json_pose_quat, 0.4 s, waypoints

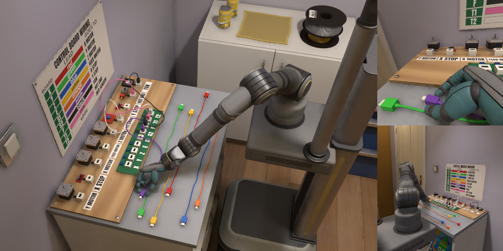R 481 412 871, 9 76 -64, 99 -12 0, 11, tips 15 22 105, 13 55 106, 5 37 62. Base. Camera 163 1054 1960, 17 -66 -74, -97 -24 0
{"arm": {"position": [0.481, 0.412, 0.871], "rotation": [0.281, -0.678, -0.601, -0.316], "gripper": 0.011, "thumb": [0.015, 0.022, 0.105], "index": [0.013, 0.055, 0.106], "middle": [0.005, 0.037, 0.062]}, "base": [0.000, 0.000, 0.000]}

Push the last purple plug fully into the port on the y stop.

{"arm": {"position": [0.480, 0.413, 0.869], "rotation": [0.280, -0.679, -0.601, -0.316], "gripper": 0.000, "thumb": [0.013, 0.031, 0.104], "index": [0.014, 0.044, 0.105]}}
